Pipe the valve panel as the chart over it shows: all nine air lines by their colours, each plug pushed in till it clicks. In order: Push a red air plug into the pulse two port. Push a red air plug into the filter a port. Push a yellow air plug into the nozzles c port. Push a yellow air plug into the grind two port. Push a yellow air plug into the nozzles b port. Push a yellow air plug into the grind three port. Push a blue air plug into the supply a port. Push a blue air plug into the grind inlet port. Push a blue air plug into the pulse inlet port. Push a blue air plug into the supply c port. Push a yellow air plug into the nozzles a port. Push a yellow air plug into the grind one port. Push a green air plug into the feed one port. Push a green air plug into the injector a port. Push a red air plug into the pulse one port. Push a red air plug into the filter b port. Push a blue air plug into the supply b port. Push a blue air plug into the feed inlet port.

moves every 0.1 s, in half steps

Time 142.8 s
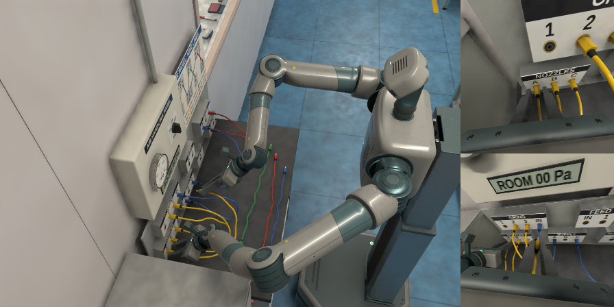C549 R455824486426567496521529593016e525745564 L424864443432571517525500597030e512765378

L525474494
L541454491
L558430486
L573406485
R501496496 L582392481e553456428
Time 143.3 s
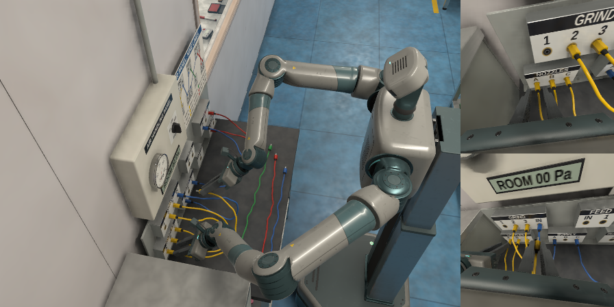C549 R455825486426567496521529593016e525745564 L431854441431571517525500597030e517760370

R499498486498500500500 L586382474500498500500e562454424
R492500465494500501500 L588382461
R483502436490498502500 L588386447500498500500
R474504407486498503500 L582402438500496500500
R465506383484498504500 L569424435
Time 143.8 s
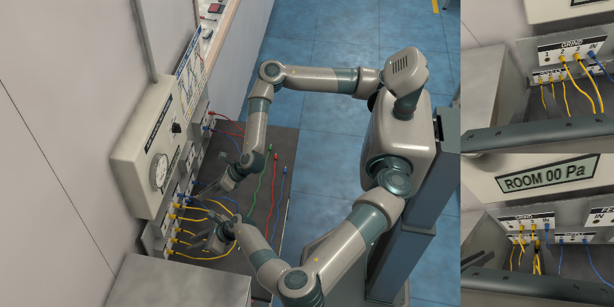C549 R452825477426567493521533592016e524748558 L448832433431570517524500597030e532751353

R454514371482498504500 L551450447502496500500
R443524368481498505500e501568387 L531472464
R431532387481498505500e506568394
R423538415485498506500
R427534449489498505500
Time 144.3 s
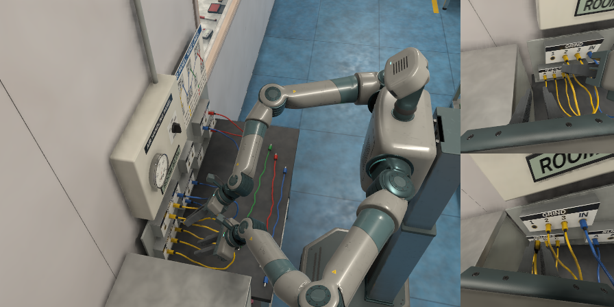C549 R440830453425565485520543588016e524759537 L454826426431570516522499598030e541750346

R440524479
R460510495
R478502503 L504496501
hold
hold
